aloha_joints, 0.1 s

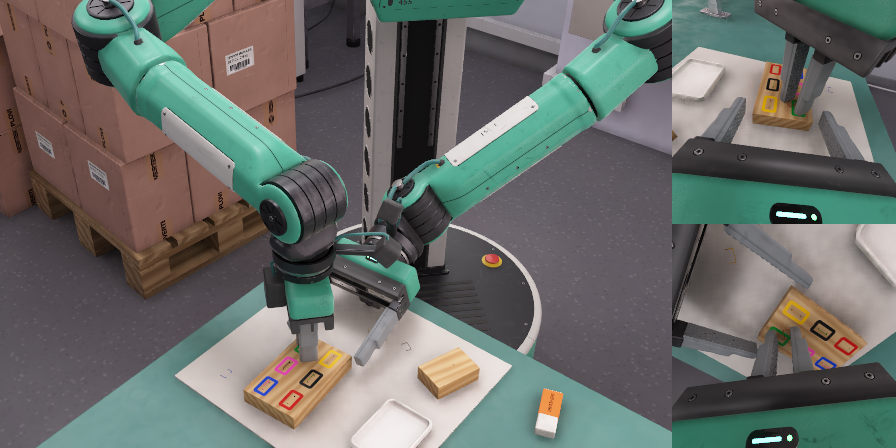R joints 75 40 -85 76 -100 83 -57, 689 -297 32, -1 0 -100, 100 4 -1, 16. L joints 80 -9 -122 69 -9 -36 -63, 677 -268 27, 69 -64 -34, -68 -74 0, 88. Torso joints 618. Camera 1404 -353 751, -79 10 -60, 13 99 0
[1.390, -0.151, -2.122, 1.202, -0.162, -0.624, -1.106, 0.80, 1.313, 0.702, -1.489, 1.326, -1.741, 1.448, -0.987, 0.15, 0.618]

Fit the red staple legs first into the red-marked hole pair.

[1.435, -0.075, -2.121, 1.374, -0.152, -0.707, -1.119, 0.80, 1.313, 0.702, -1.490, 1.326, -1.742, 1.448, -0.986, 0.15, 0.618]
